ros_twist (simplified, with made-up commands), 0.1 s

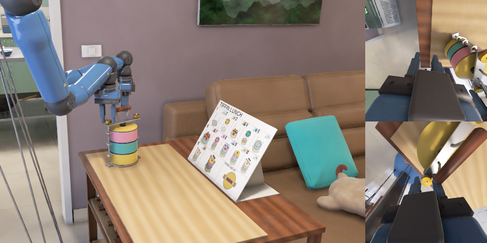R 395 116 1013, 0 0 -100, 89 -46 0, 32. L 517 299 1004, 0 0 -100, -19 -98 0, 32. Base. Camera 3 -1484 1539, 39 87 -31, 91 -40 3

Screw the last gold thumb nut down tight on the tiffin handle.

right_twist: {linear: {x: 0.000, y: 0.000, z: 0.004}, angular: {x: 0.00, y: 0.00, z: -0.18}}
right_gripper: {position: 0.019}
left_twist: {linear: {x: 0.000, y: 0.000, z: 0.000}, angular: {x: 0.00, y: 0.00, z: 0.00}}
left_gripper: {position: 0.032}
cmd_vel: {linear: {x: 0.000, y: 0.000}, angular: {z: 0.00}}
